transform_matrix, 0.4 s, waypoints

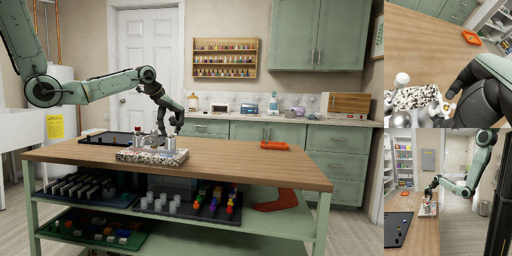R 565 -273 948, 0 1 -100, 84 -54 0, 24, tips 19 26 149, 20 86 150, 8 53 89, -13 48 80. Base. Camera -340 -804 1143, 89 42 -17, 43 -90 2
matrix: 0.538 0.843 0.001 0.565 0.843 -0.538 0.008 -0.273 0.007 -0.004 -1.000 0.948; gripper: 0.024; thumb: 0.019 0.026 0.149; index: 0.020 0.086 0.150; middle: 0.008 0.053 0.089; ring: -0.013 0.048 0.080
base: 0.000 0.000 0.000

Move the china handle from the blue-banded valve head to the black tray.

matrix: 0.536 0.844 0.003 0.565 0.844 -0.536 0.005 -0.273 0.006 0.000 -1.000 0.947; gripper: 0.018; thumb: 0.019 0.031 0.149; index: 0.020 0.081 0.150
